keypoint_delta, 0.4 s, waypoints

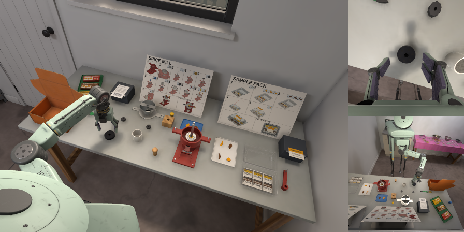R -293 934 726, 0 100 1, 100 0 5, 78. Base. Camera 1004, 5 74 67, 100 -7 0

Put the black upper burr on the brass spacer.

R500545500501502498501500500
